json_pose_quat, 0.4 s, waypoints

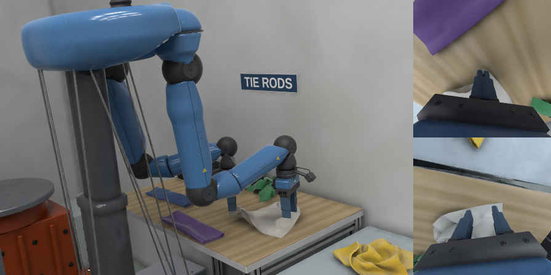R 414 -271 934, 2 0 -100, -93 -36 -2, 44. L 345 -56 918, 0 0 -100, 75 67 0, 3. Base. Camera -683 -1331 1544, 58 79 -22, 79 -61 -9
{"right": {"position": [0.414, -0.271, 0.934], "rotation": [0.006, -0.825, 0.565, -0.007], "gripper": 0.044}, "left": {"position": [0.345, -0.056, 0.918], "rotation": [0.002, 0.408, 0.913, 0.000], "gripper": 0.003}, "base": [0.000, 0.000, 0.000]}

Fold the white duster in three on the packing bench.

{"right": {"position": [0.377, -0.270, 0.908], "rotation": [0.010, -0.806, 0.592, -0.006]}, "left": {"gripper": 0.000}}
